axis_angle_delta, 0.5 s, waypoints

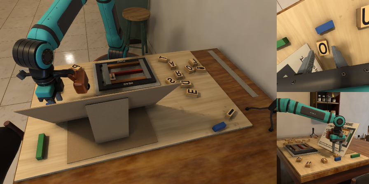R 796 -122 74, 0 0 -100, -99 -15 0, 46. Camera 1215 202 593, -70 -2 -71, -6 100 3

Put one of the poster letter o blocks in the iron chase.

position: 0.1 0.1 -1.2; rotation: -0.81 -0.58 0.12 0.2
